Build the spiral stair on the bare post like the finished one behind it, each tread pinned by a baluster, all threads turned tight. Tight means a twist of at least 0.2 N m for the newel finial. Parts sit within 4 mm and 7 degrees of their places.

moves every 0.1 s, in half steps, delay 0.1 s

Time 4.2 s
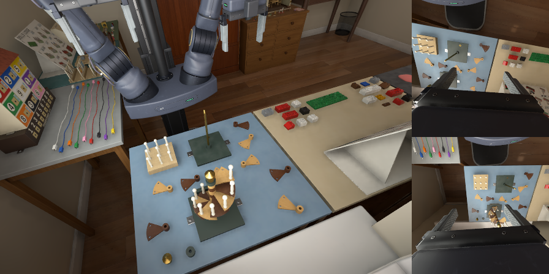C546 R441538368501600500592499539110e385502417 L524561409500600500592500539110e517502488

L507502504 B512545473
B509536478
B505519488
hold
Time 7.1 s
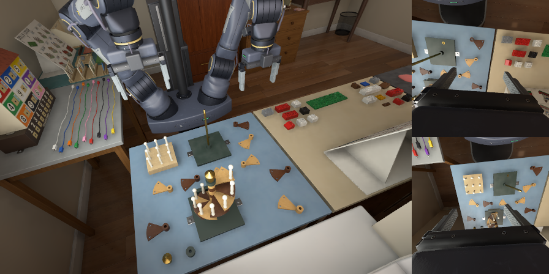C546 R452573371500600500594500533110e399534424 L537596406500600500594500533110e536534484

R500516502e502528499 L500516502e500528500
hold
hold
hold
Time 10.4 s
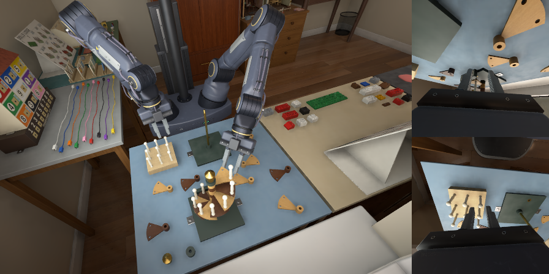C546 R446631386508598485587500549026e387539440 L508644350469580449585500448036e548557444

R502534500 L546504481500506500500
R500526500500500500474 L558508475500506500500
R500516502 L558518475500506500500
L544524482
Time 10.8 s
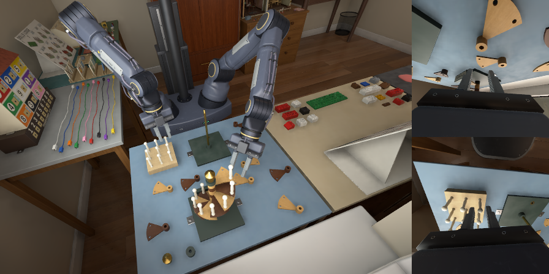C546 R447637385509598485587500549026e388539436 L516645346467580450584500445036e554561443

L525526492
L509522498
L503522503500500498464
hold
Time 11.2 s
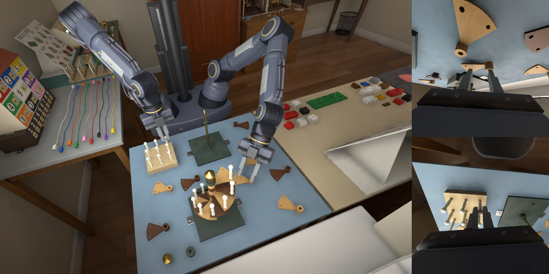C546 R447637386509598485587500549010e389539436 L521648344466579449582499443036e557566441

hold
hold
hold
hold
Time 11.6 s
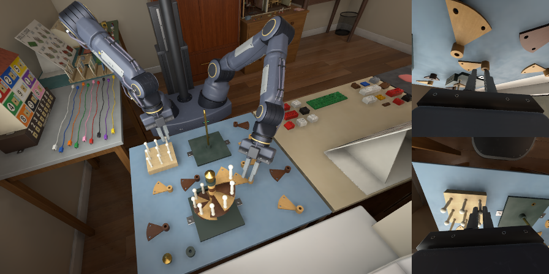C546 R447637386509598485587500549009e389539436 L523648343467579448583497444009e558566441

hold
hold
hold
R500490500
R500480500
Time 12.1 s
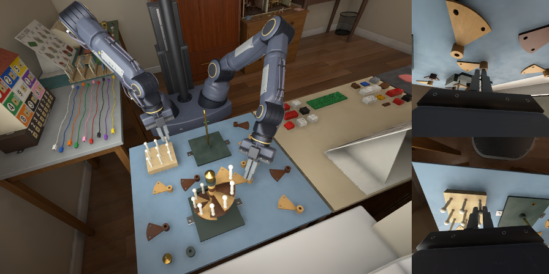C546 R447637386509598485587500549009e389539436 L523648343467579448583497444004e557566441

R500468502
R498462501 L490518506
R498466500 L490506506
R500478500 L490488508505502503500
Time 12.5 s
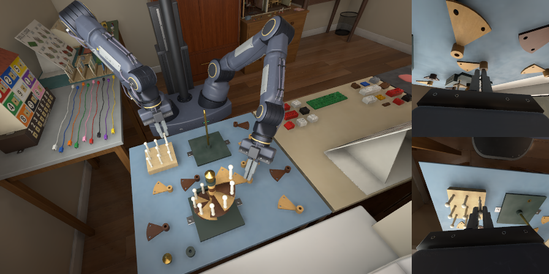C546 R447631386509598485587500549009e387539439 L523648343467579448583497444004e557566441

R500488502 L487454509505508503500
L486420513502516500500
L477406527500528500500
L466410539500534500500
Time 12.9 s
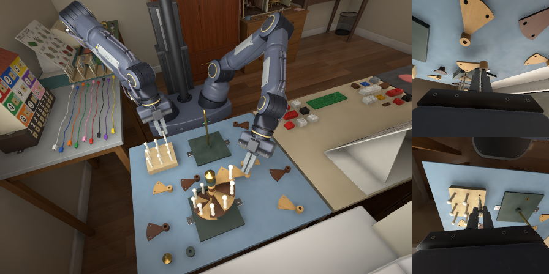C546 R446629386509598485587500549009e386540440 L520638345463580453578500437004e557563444

L458414545500540500500
L457416547500540500500
L457416549500542500500
L456416551500542500500
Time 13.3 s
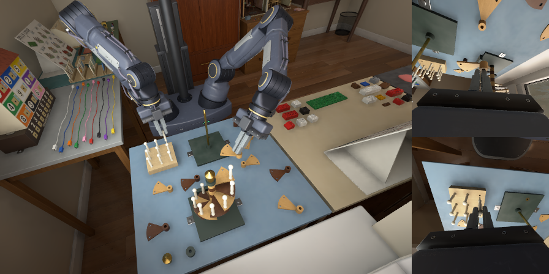C546 R447629386509598485587500549009e386539440 L513620355451580465558500419004e557560450

L456416551500542500500
L456416551500540500500
L454420554502540500500
L450426560502542500500
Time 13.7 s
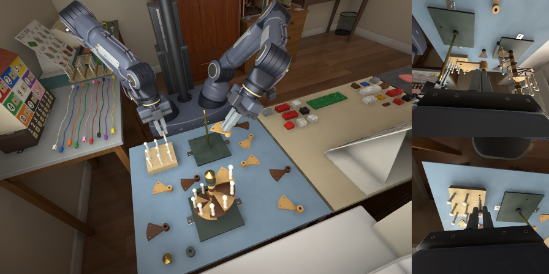C546 R447629386509598485587500549009e386539440 L504603365444580480533499405004e555557453

L444442569500542502500
L441462572500540500500
L443482570500534500500
L450498562502530500500
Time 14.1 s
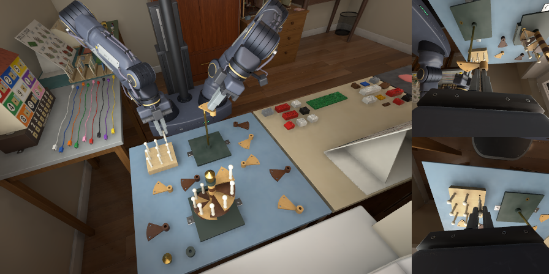C546 R447629386509598485587500549009e386539440 L493593378440580497504500400004e553554454

L470514540
L487522517500506500500
L497516505
hold
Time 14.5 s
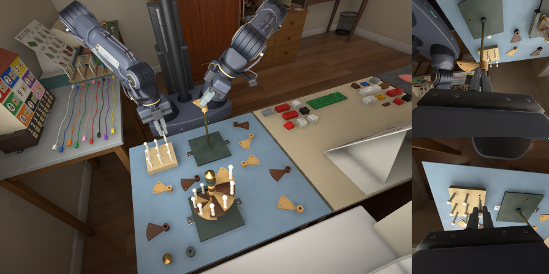C546 R447629386509598485587500549009e386539440 L487596385440580504494500400004e553554455

L500500500
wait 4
R500498502 L500500502500500500500
hold
hold
L500494502
L501488502
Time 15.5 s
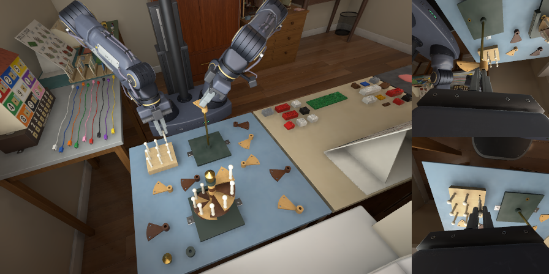C546 R447629386509598485587500549009e386539440 L487596385440580504494500400004e553554455

L516486504
L532492506
L548500508
L549508508498500501500
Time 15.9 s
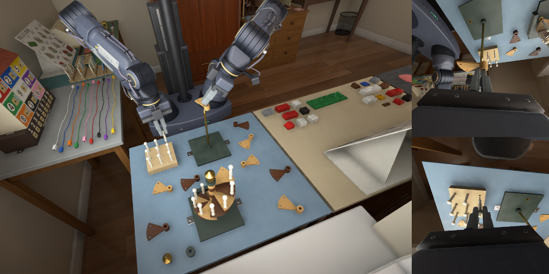C546 R446629386509598485587500549009e386539440 L490594385440580504494500400004e553553456

L539532508e521510515
L521556505e523514508
L510572502500498500500
L504578501498498500500
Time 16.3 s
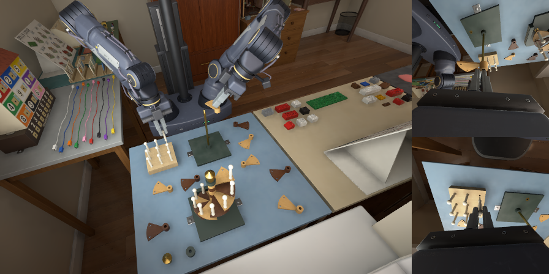C546 R447629386509598485587500549009e386539440 L498600386440580503494499400004e557555460

L500580500
L500580500498498501500
L498580501498498501500
L500580502
